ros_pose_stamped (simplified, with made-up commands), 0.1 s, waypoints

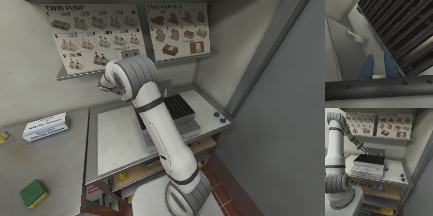R 614 49 1081, 9 -75 -66, -78 36 -51, 22. Base. Camera 1 121 1542, 68 -25 -68, -35 -94 0
pose: {position: {x: 0.6136, y: 0.0488, z: 1.0811}, orientation: {x: 0.411, y: -0.812, z: 0.389, w: 0.142}}
gripper: {position: 0.0217}
base: {forward: 0.0000, left: 0.0000, turn_left: 0.000}

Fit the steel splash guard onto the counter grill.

pose: {position: {x: 0.6473, y: 0.0943, z: 1.0760}, orientation: {x: 0.489, y: -0.697, z: 0.453, w: 0.264}}
base: {forward: 0.0001, left: 0.0000, turn_left: 0.000}
